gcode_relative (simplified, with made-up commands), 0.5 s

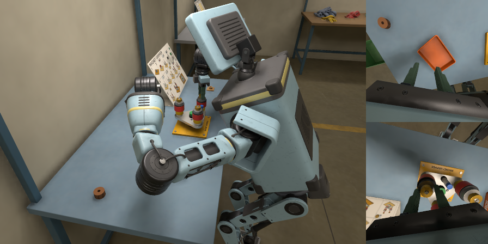R 370 -171 163, 1 0 -100, -58 81 0, 36. L 401 300 204, 1 0 -100, -33 -94 -1, 40. Base. Camera -20 932 774, 34 -76 -56, -91 -41 -1

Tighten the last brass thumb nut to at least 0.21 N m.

T1 G91 G1 X0.3 Y-0.2 Z-0.8 A0.2 B0.4 C7.3 S17.2
